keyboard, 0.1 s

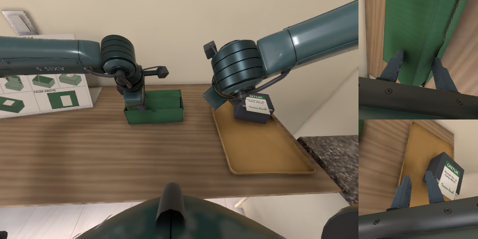R 137 208 337, 26 65 72, 74 -61 29, 26. L -131 258 379, -5 85 53, 8 53 -84, 51. Base. Camera 1260, 0 68 73, 100 0 0

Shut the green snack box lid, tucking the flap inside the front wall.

R> d10 r1 s4 k1 q1 l4 L> s4 k4 z9
